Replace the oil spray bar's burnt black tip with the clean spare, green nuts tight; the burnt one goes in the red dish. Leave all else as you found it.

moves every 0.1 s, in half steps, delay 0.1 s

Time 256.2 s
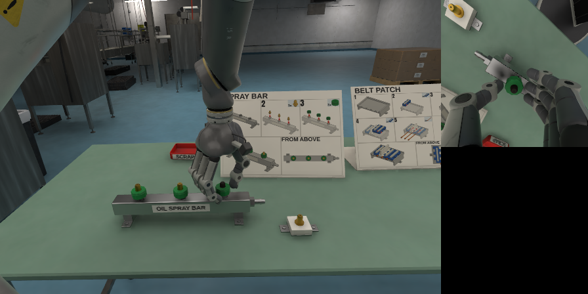C525 R497587381500600500410500456044t500465676i530532678m500533678r470532678e503455306

R500498500500606500500
R500498500500604500500
R500498500500604500500
R500500500500606500500
R500500500500604500500e473492510
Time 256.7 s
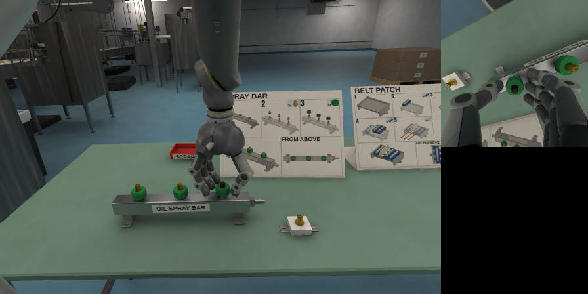C525 R497587381500600500416500554044t500465676i530533678m500533678r470532678e494451308

R500498500500604500500
R500500500500606500500
R500500500500606500500
R500498500500604500500
R500498500500604500500
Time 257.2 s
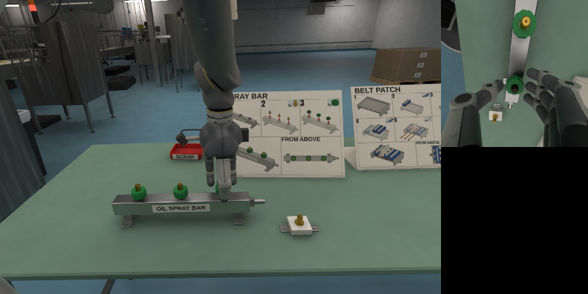C525 R497587381500600500502500600044t500465676i530533678m500533678r470532678e486448312

R499500498500606500500
R500500500500604500500
R500498500500604500500
R500498500500604500500
R500500500500604500500
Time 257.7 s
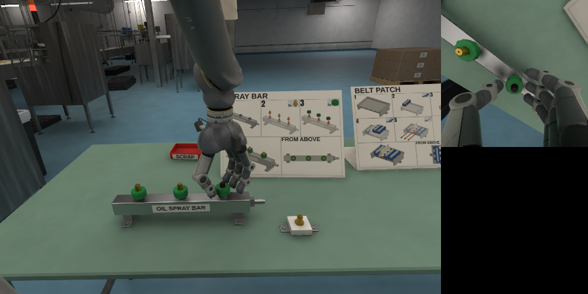C525 R497587381500600500587500550044t500465676i530533678m500533678r470532678e476447315

R500500500500604500500
R500500500500606500500
R499500498499606498500e467502511
R500498500499604498500
R500498500500604500500
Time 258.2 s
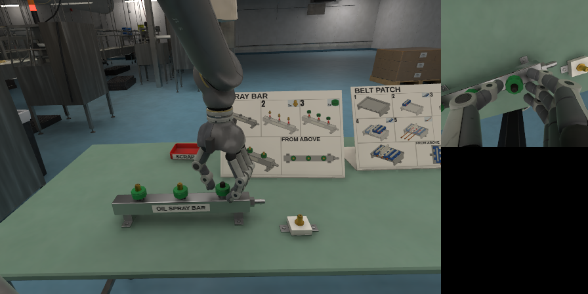C525 R497587381500600500587500451044t500465676i530533678m500533678r470532678e466447319

R500500500500604500500
R499502498500606500500
R500500500499604498500
R500498500499604498500
R500500500500606500500
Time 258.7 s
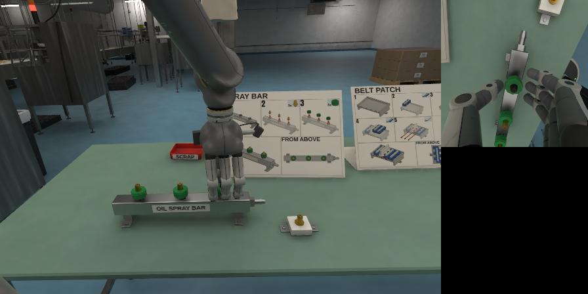C525 R497586381500600500504500400044t500465676i530533678m500533678r470532678e456450322

R500502500500604500500
R500500500499592498500t500508500i500492500m500492500r500495500
R500498500499572498500t500510500i500490500m500490500
R500498500500558500500t500505500i500496500m500495500e482508505
R501502497500552500500t500499500i500495500r500496500e472516511
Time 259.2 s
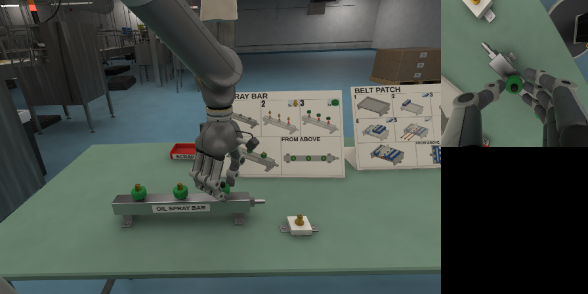C525 R497586382500600500427500432033t500470676i530526678m500527678r470528678e445454326

R501502497500538500500r500496500e460522515
R498500501r500496500
R500500500500502500500t500505499i500501500m500498500r500501500
Rt500509498i500499499m500496499r500499499
Rt500513497i500497499m500494499r500498499
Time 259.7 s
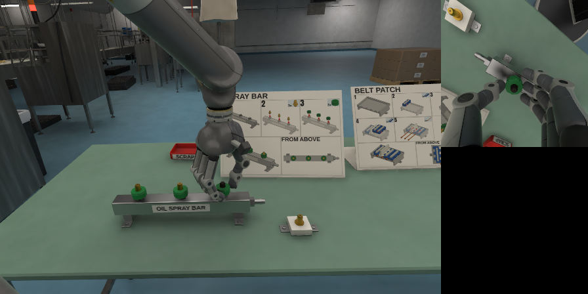C525 R497586381500600500413500450034t500470676i530523678m500527678r470525678e439457329

Rt500511497m500493498r500497499
R500498500500490500500i500497499m500492498r500497499
R500498500500450500500t500510497m500491498
R500500500500410500500i500498500r500498500
R500498500500394500500
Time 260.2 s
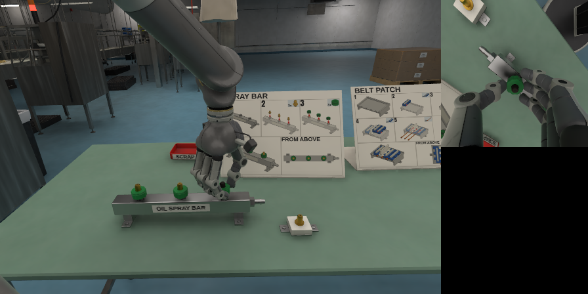C525 R497586382500600500430500429032t500473676i530520676m500528678r470522676e441456328

R498498501500392500500
R497498499500394500500t500510497m500490497r500499500
R497498499500394500500
R499498498500394500500
R499498498501394502500
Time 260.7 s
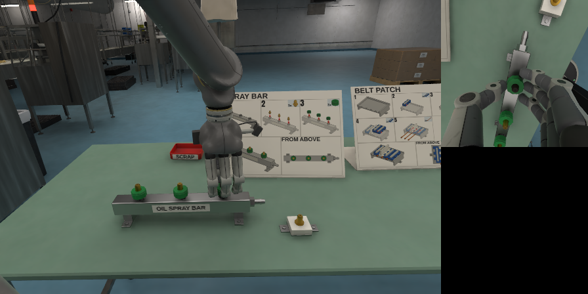C525 R497586382501600500526499403031t500473676i530518677m500528678r470520677e452451324

R498498496501394502500
R500498496500394500500
R501498497500394500500
R501498497500394500500
R501498497500394500500
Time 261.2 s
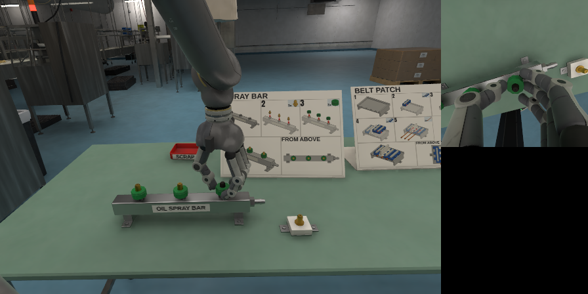C525 R496586382501600500596499473031t500474675i530518677m500528678r470520677e463448319

R501498497501394502500
R501498497499394503500
R502498499498394501500i500499500m500488497r500499500
R502498499500394500500
R502496499500394500500
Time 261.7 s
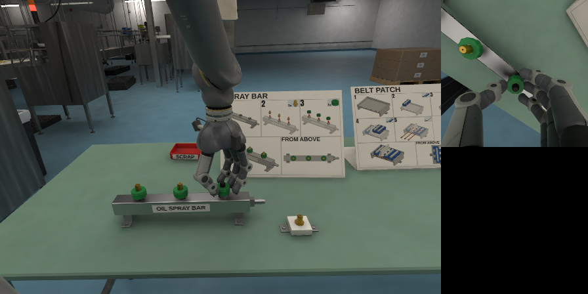C525 R496586381500600500572500570031t500474675i530518677m500528679r470520677e473447316

R502498499500394500500
R502498499501394502500
R502496499501394502500e543504484
R503498501500394500500
R501498502500394500500
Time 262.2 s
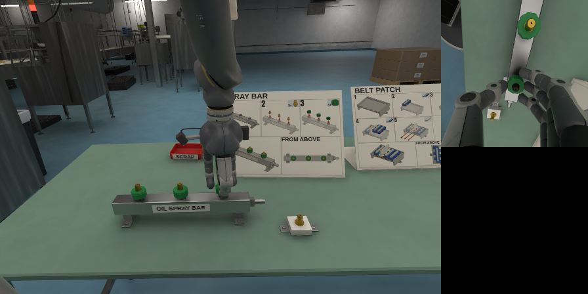C525 R497586381500600501476499597031t500474675i530517677m500529679r470519677e483447311

R500496500500394500500
R500498500500394500500
R500498500500394500500
R498496501500394500500
R498496501500404500500
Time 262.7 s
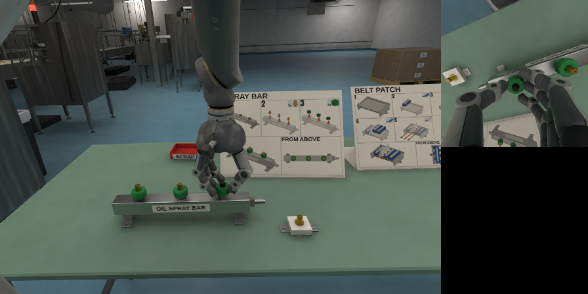C525 R497586381500600500404500529031t500474675i530517677m500529679r470519677e493450308

R500494500500444500500
R500496500
R500498500500498500500t500508498m500486496
hold
hold
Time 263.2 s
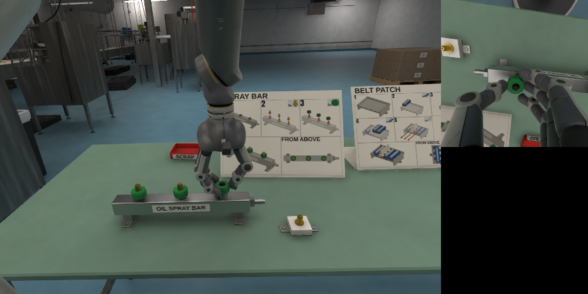C525 R497585381500600500400500494031t500474675i530517677m500529679r470519677e497451307

R500498500500504500500
R500488500500512500500
R500480500500520500500t500507498m500487496
R499476498500524500500
R499476498498526501500
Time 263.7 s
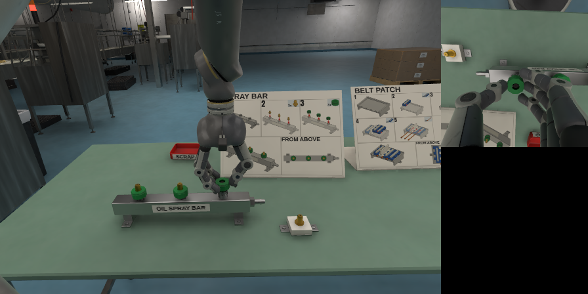C525 R497582381500600500400500505031t500474676i530517677m500528679r470519677e495449306

R500476500498524501500
R501480502500526500500
R499490498500552500500
R497496499499580498500
R497496499499592498500
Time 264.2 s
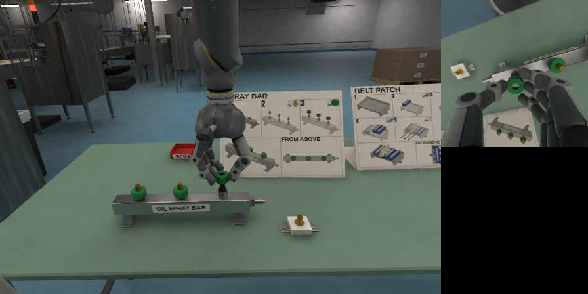C525 R497577381500600500410500543031t500474676i530517677m500528679r470519677e491446304

R498496501500592500500
R500496500500592500500
R500498500500594500500
R500498500500594500500
R500498500500592500500
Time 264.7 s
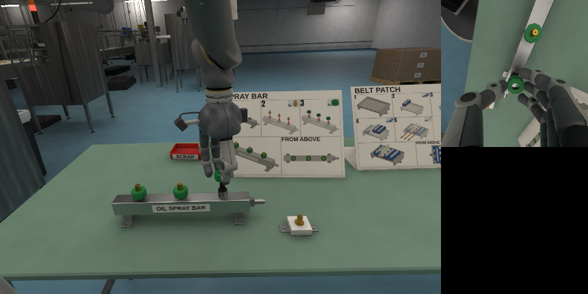C525 R497576381500600500479500598031t500474676i530517677m500528679r470519677e483444307

R500496500500592500500
R500496500500594500500
R500496500502594499500
R498498496502588499500
R489498479500562500500
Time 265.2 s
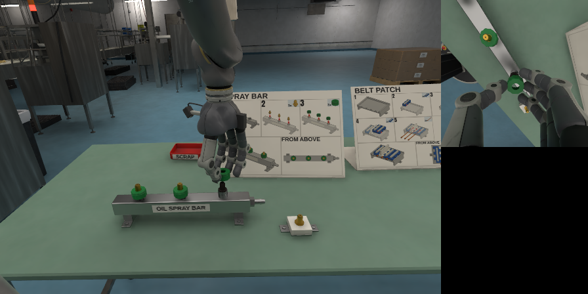C525 R497575381500600500564500577031t500474676i530517677m500528679r470519677e475442309

R480498463500536500500
R473498449500530500500
R470502439500532500500
R468512440500532500500
R471522445498534501500
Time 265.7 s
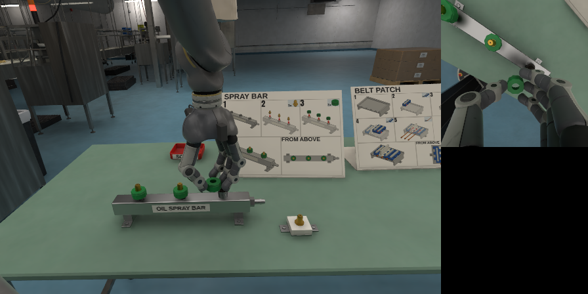C525 R490576369500600501588499547031t500474676i530517677m500528679r470519677e469437303

R477540458498534501500
R485556472498534501500e502514521
R492566486500534500500e509524538
R498568496500532500500t500506499r500501500
R500568500500530500500
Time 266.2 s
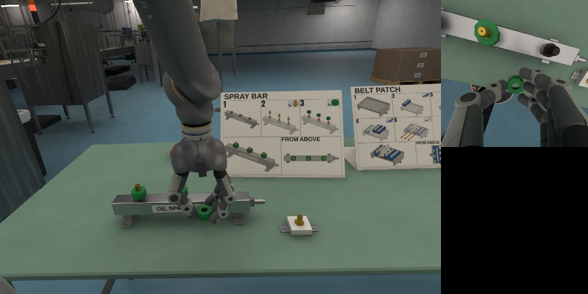C525 R486590360500600500599500515031t500474676i530517677m500528679r470519677e467438306

R501562502500526500500
R502552499500514500500
R499542498502504499500i500501500
R500530500m500488497
R500520500t500505499m500491498
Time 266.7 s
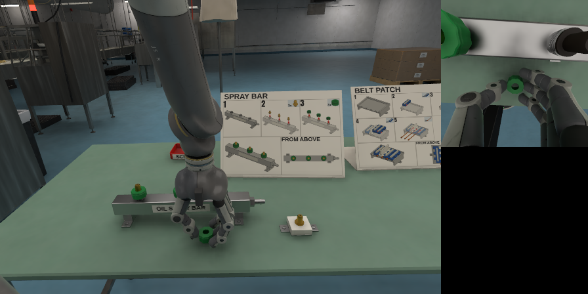C525 R486605360500600500600500499031t500473676i530518677m500528678r470520677e469447318

R500510500t500502499m500497499
Rt500499500m500501500r500501500
Rt500498500i500502500m500502500r500502500
Rt500496500i500503500m500503500r500504500
Rt500495500i500505500m500504500r500505500
Rt500492500i500513501m500508500r500510501
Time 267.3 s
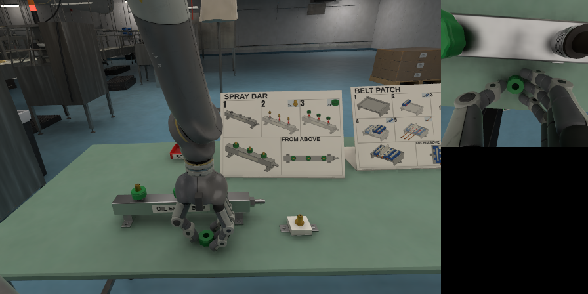C525 R486607361500600500600500500036t500471676i530520677m500530679r470522677e470449320

Ri500512501m500504499r500510501
Ri500510501m500501499
hold
R500498500t500500499m500499500
R500484500
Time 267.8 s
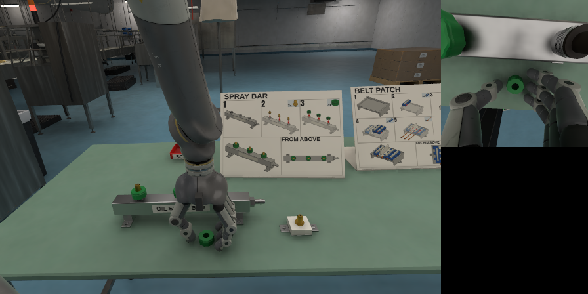C525 R486607361500600500600500500048t500464676i530533678m500535678r470533678e470449320

R500468500r500501500
R499460498
R499462498
R500478500
hold
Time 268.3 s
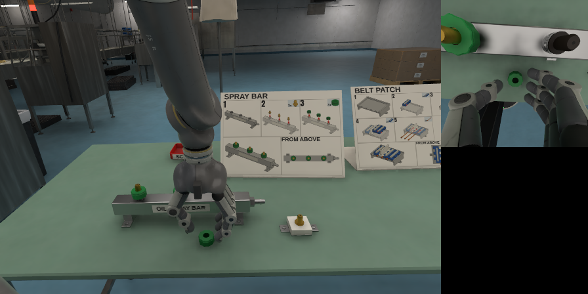C525 R486599360500600500600500500047t500464676i530534678m500534678r470534678e467444314

hold
hold
Rt500499500i500501500r500501501
Rt500491503i500513502m500508502r500514504
Rt500473506i500538503m500526505r500542503
Rt500455503i500573490m500539503r500564494
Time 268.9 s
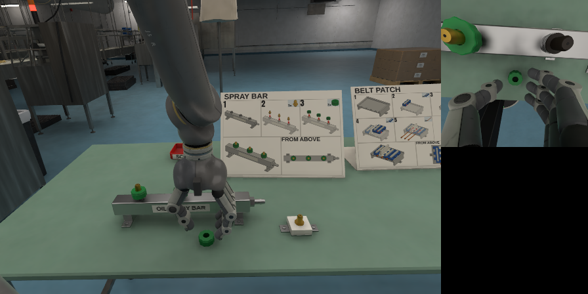C525 R486598361500600500600500500050t500463676i530536679m500536678r470537679e467444314

Rt500453498i500568484m500546498r500572479
Ri500545482m500533495r500551477
Rt500483496i500516490
Rt500490497i500513489r500511491
Rt500495498i500511491
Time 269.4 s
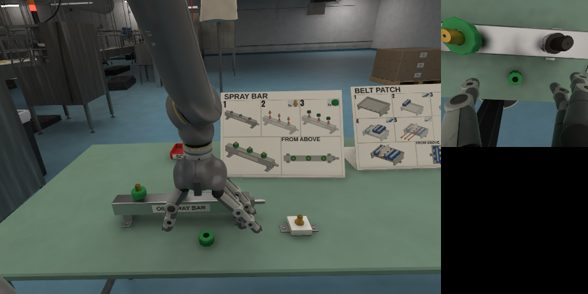C525 R486598361500600500600500500152t500412678i530614665m500588679r470620661e467444314

R500496500t500502499m500496500
R500478500t500512499m500488500
R499460498504502498500m500488500
R501450497515508494500t500510499m500489499
R501446497525512491500t500508499m500489499
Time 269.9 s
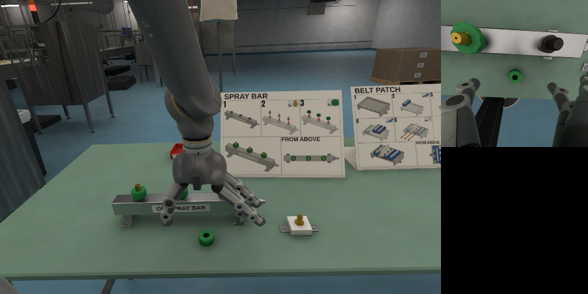C525 R486593361501600501600499499138t500418676i530625657m500579679r470625657e466441310

R501444502529512491500t500507500m500489500
R504446507531512490500t500507500m500488500
R508452514532512492500t500507500m500487500
R511456521532512492500t500507500m500488500
R519468531532512492500t500508500m500488500
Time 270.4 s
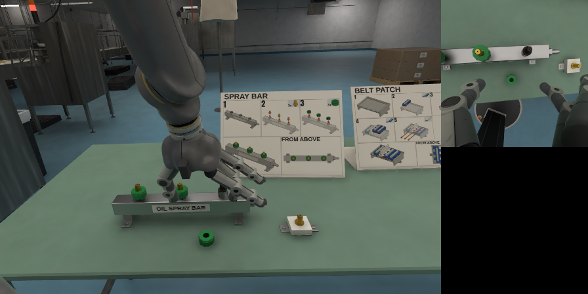C525 R487578363511595528599493486111t500428676i530625657m500562678r470625657e460430292

R522482541533512494500t500509499m500487500
R526494545533512494500t500509500m500488500
R526504545534512495500t500510500m500488500
R522518541534510495500t500510500m500488500e536526546
R519532535534508495500t500510500m500488500e537538564
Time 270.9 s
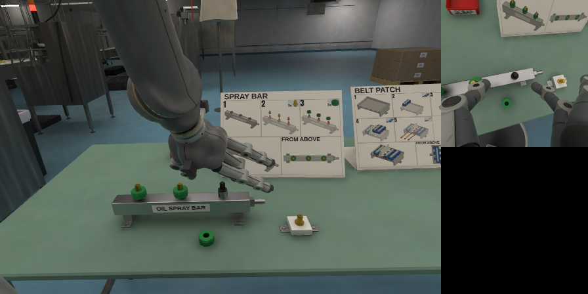C525 R493574374521582554596493472082t500439676i530625657m500544678r470625657e464430292

R511540524529506498500t500510500m500488500
R506544511522506499500t500511500m500488500
R501536502t500512500m500495500
R497526499t500512500m500495500
R500514500502500499500t500512500
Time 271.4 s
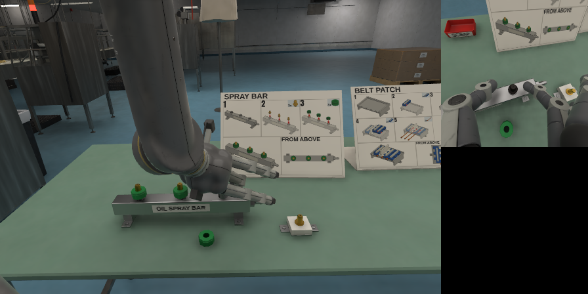C525 R497583380526568569594498466050t500454676i530625657m500527678r470625657e473441307

Rt500512500
Rt500512500
Rt500503499i500499501m500494499r500499501
Rt500511497i500495505m500481494r500496504
R498502501t500505500i500500501m500496500r500500499
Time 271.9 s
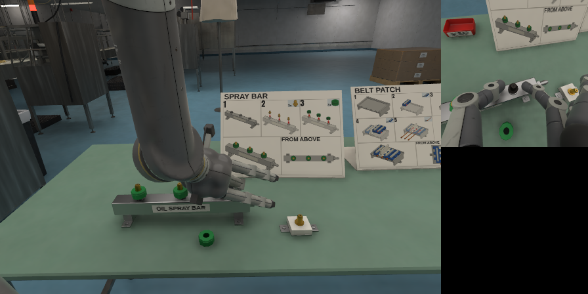C525 R497585380527567569594498466032t500469676i530625657m500524678r470625657e474442309

Rt500504501i500501499r500501499
R498502501t500502501m500507503
Rt500504500
Rt500505500
Rt500505500
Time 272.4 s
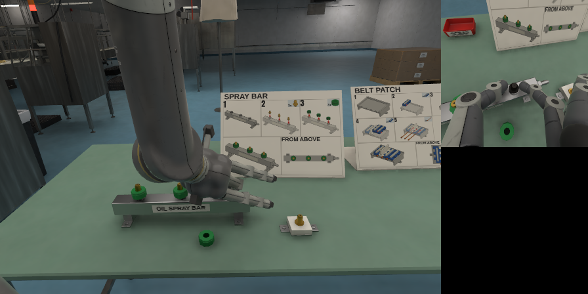C525 R496585380527567569594498466022t500475676i530622660m500520678r470623659e474443310

Rt500504500
Rt500505500
hold
Rt500504500
Rt500505500
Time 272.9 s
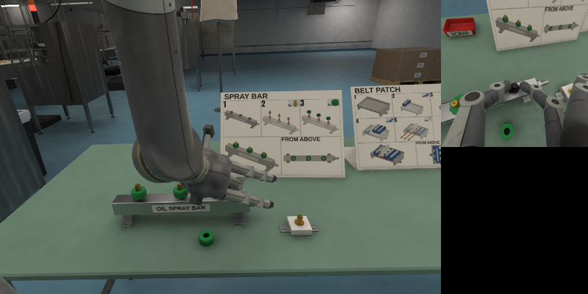C525 R496585380527567569594498466015t500482676i530621660m500520678r470623659e474443310

Rt500501500m500499500
Rt500502499i500502498m500495499r500500499
Rt500504498i500498502m500490497r500497503
R500492500t500506497i500494505m500489496r500493506
R500476500i500492506r500492506
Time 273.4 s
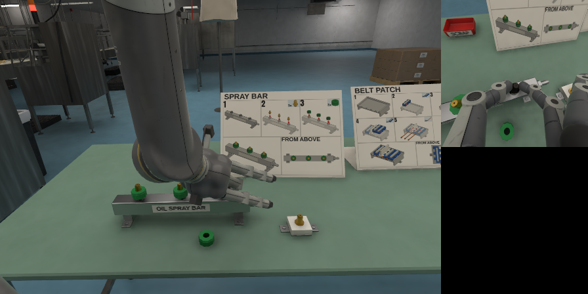C525 R496585380527567569594498466011t500484676i530620661m500518678r470620661e474443310

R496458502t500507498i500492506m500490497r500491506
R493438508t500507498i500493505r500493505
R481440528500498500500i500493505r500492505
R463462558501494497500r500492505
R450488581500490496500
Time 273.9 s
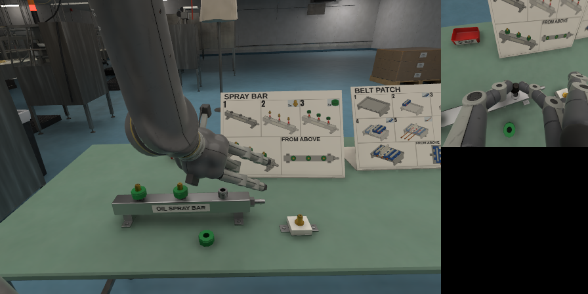C525 R494573383526567570594498466009t500485675i530610669m500517678r470609669e468435299

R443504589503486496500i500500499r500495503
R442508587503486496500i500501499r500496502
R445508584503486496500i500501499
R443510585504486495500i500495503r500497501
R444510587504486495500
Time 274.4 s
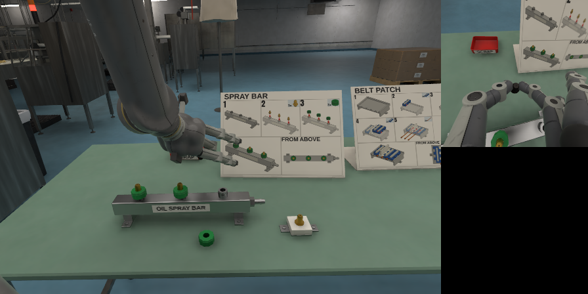C525 R479573407520565573597495478009t500485675i530607670m500517678r470600674e462440310

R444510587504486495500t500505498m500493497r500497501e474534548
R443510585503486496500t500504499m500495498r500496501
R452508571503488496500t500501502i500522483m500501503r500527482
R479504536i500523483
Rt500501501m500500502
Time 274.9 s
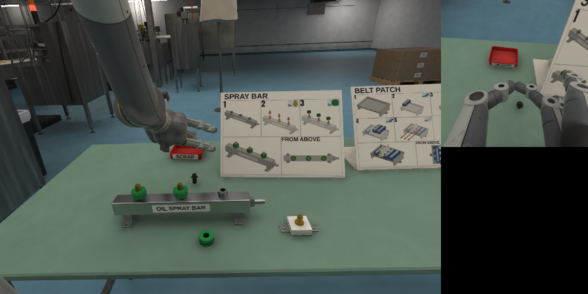C525 R464576430513562577599491490000t500490674i530606671m500510676r470602673e456450323

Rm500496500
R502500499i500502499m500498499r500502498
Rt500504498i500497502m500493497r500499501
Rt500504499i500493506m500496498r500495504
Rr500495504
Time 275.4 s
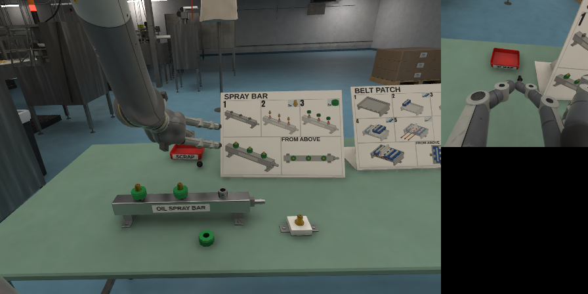C525 R463576431513562577599491490000t500490676i530624657m500510678r470623659e455450323

Rt500503499i500498501r500496503
Ri500503498r500496503
Rt500494503i500505496m500504502r500498502
Rt500475508i500505496m500526507r500502499
Rt500443508i500505496m500558506r500506495
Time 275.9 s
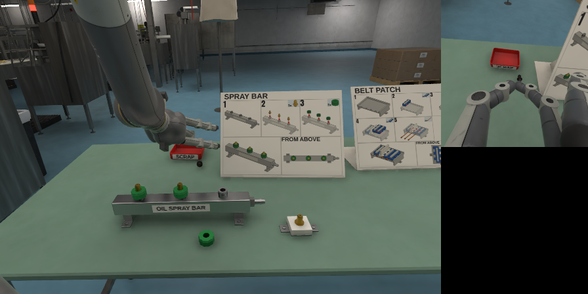C525 R463576431513562577599491490000t500490676i530615665m500511678r470617664e456450323

Rt500429500i500505496m500566500r500506494
Ri500505496m500545497r500505496
Rt500466492i500505495m500531492r500505496
Rt500481493i500504496m500516495
Rt500488496i500504496
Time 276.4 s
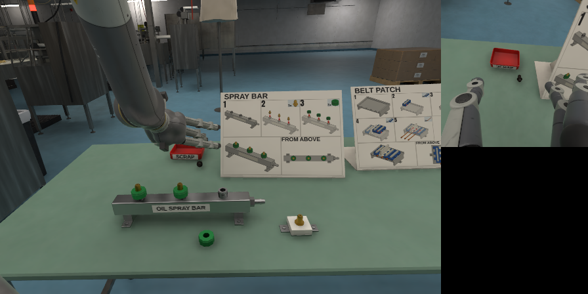C525 R463576431513562577599491490138t500418680i530621660m500580682r470621660e455450323

R500500500499498498500t500495497m500500499r500502498
R500500500496476471500t500508499m500489500
R500498500491450437500t500511499
R497500499487438421500t500509499i500504496m500490500
R499500498485434417500t500508499m500490499
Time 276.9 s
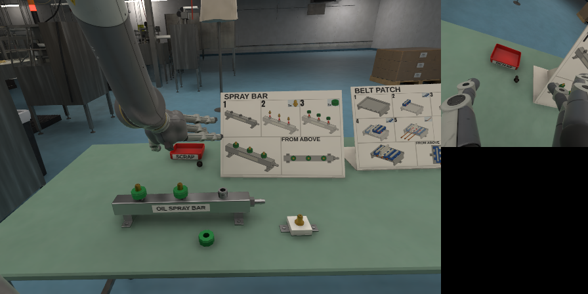C525 R463576431513562578594468510140t500417677i530621661m500580679r470625657e451450323

R500500500486434419500t500507499m500490499
R500500500488436418500t500507499m500490499
R500498500488436418500t500507500m500488500
R500498500486436419500t500507500m500487500e434514499
R502500499486436419500t500508500m500487500
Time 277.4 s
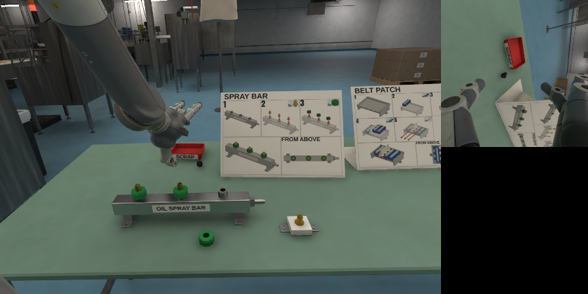C525 R463576431512562578520422559114t500427676i530620661m500564678r470625657e436452324

R500500500488436418500t500509500m500488500
R500500500488436418500t500509500m500488496
R500500500487438421500t500509500m500488491
R503510510482454446500t500509500m500487485
R507522521476472477500t500510500m500488486
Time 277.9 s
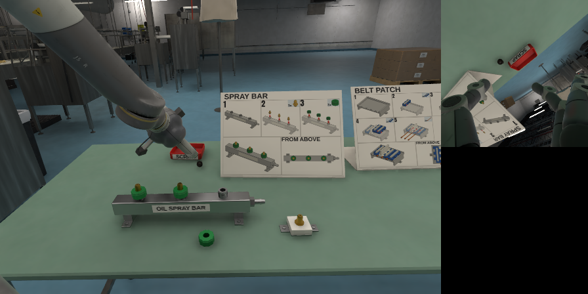C525 R463576431512563577427453550083t500438676i530620661m500544674r470625657e419458324

R515522524477486492500t500510500m500489491
R512514518482490496500t500510497m500490496
R502512512485490497500t500511491m500496499
R505512513486490499500t500512486m500496500
R507516510487492500500t500511484
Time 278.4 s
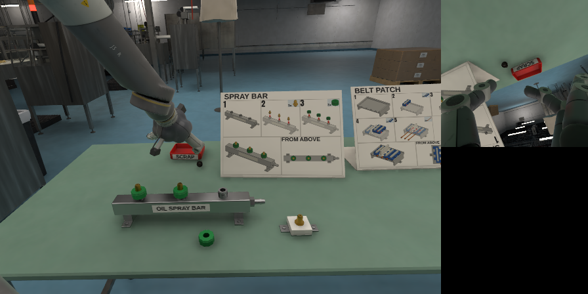C525 R465581436509575566413473542051t500453673i530620661m500528660r470625657e435457328

R506512508488494499500t500511489
R502506508490494498500t500509495
R503504510493492499500t500507499
R506504508494492501500t500495504m500498499
R503506510493492499500t500499502m500499500e584524500
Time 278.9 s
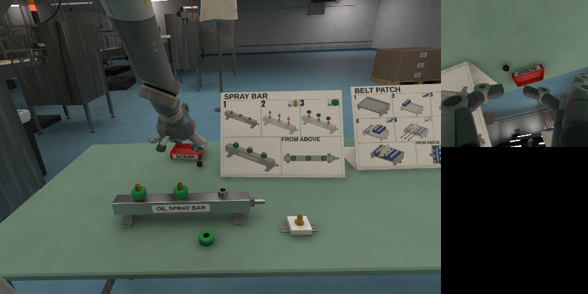C525 R466584439507581558410480538034t500469657i530620661m500526660r470625657e463458329

R501506511491492500500t500503500m500501500
R505514513487490500500t500506498m500501500
R508518519483486498500
R510522522480482497500
R510524527477478499500
